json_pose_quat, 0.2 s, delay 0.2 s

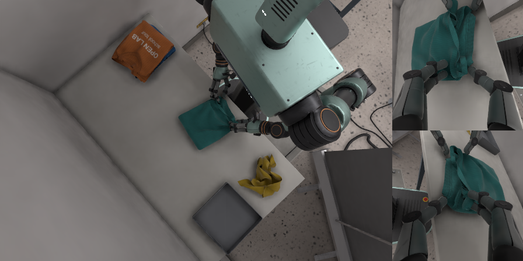R 114 -57 33, 46 69 -56, 81 -6 59, 39, tips 0 -29 145, 12 27 146, -12 28 146. L 126 91 36, 47 -55 -69, -81 6 -59, 38, tips 0 29 145, 12 -27 146, -12 -27 147. Base. Camera 377 129 1322, -6 -9 -99, -84 55 0
{"right": {"position": [0.114, -0.057, 0.033], "rotation": [0.046, -0.557, -0.685, -0.467], "gripper": 0.039, "thumb": [0.000, -0.029, 0.145], "index": [0.012, 0.027, 0.146], "middle": [-0.012, 0.028, 0.146]}, "left": {"position": [0.126, 0.091, 0.036], "rotation": [0.018, -0.563, 0.728, -0.392], "gripper": 0.038, "thumb": [0.000, 0.029, 0.145], "index": [0.012, -0.027, 0.146], "middle": [-0.012, -0.027, 0.147]}, "base": [0.000, 0.000, 0.000]}

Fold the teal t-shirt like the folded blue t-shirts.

{"right": {"position": [0.111, -0.057, 0.035], "gripper": 0.038, "thumb": [0.000, -0.028, 0.145], "middle": [-0.012, 0.027, 0.146]}, "left": {"position": [0.122, 0.092, 0.038], "thumb": [0.000, 0.028, 0.145], "middle": [-0.012, -0.027, 0.146]}}
